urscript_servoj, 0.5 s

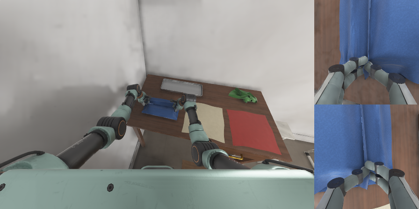R joints 20 -5 71 7 -70 10, 608 -147 829, 35 21 -91, 93 -22 30, 0, tips 0 -3 143, 12 5 146, -12 6 146. L joints 40 -8 39 10 -65 -14, 658 87 828, 23 -29 -93, -93 21 -30, 0, tips 0 3 144, 12 -6 146, -12 -8 147. Torso joints 807. Base. Head 0 55. Camera 127 0 1558, 57 0 -82, 0 -100 0
servoj([0.3504, -0.0955, 1.2422, 0.1178, -1.2284, 0.1823]) # right
rq_move(255) # right
set_thumb([0.000, -0.003, 0.143]) # right
set_index([0.012, 0.005, 0.146]) # right
set_middle([-0.012, 0.006, 0.146]) # right
servoj([0.7041, -0.1432, 0.6783, 0.1807, -1.1280, -0.2387]) # left
rq_move(255) # left
set_thumb([0.000, 0.003, 0.144]) # left
set_index([0.012, -0.006, 0.146]) # left
set_middle([-0.012, -0.008, 0.147]) # left
set_torso([0.807])
set_base([0.000, 0.000, 0.0000])
set_head([0.0010, 0.9590])

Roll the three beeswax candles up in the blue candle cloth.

servoj([0.3556, -0.0928, 1.2320, 0.1205, -1.2291, 0.1814]) # right
set_thumb([0.000, 0.006, 0.138]) # right
set_index([0.012, -0.005, 0.141]) # right
set_middle([-0.012, -0.003, 0.141]) # right
servoj([0.7193, -0.1436, 0.6480, 0.1795, -1.1183, -0.2376]) # left
set_thumb([0.000, -0.008, 0.138]) # left
set_index([0.012, 0.004, 0.141]) # left
set_middle([-0.012, 0.003, 0.142]) # left
set_head([0.0021, 0.9588])
